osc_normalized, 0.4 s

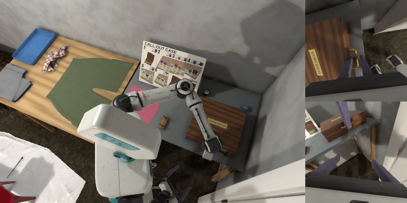R 300 -82 809, 65 51 -56, 36 -86 -37, 128. L 468 44 874, 10 14 -98, -50 -85 -17, 30. Base. Camera 207 -226 2114, -1 46 -89, 99 -13 -8

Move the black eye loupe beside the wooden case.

[0.000, 0.000, 0.000, 0.000, 0.000, 0.000, -1.00, 0.025, 0.146, 0.206, 0.000, 0.000, 0.000, 0.54, 0.000, 0.000, 0.000]
